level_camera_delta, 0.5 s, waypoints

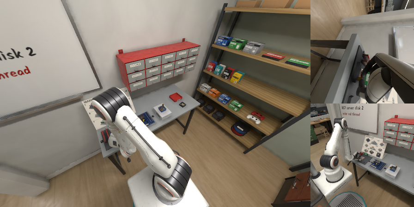R -310 850 454, -2 63 77, -100 1 -4, 0, tips 25 51 155, 26 79 157, 9 64 89, -14 60 80, -31 60 72. Base. Camera 880, 0 70 72, 100 0 0

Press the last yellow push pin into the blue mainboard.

R500502500t500501499i500499499m500500500r500500500l500500500 B500500500
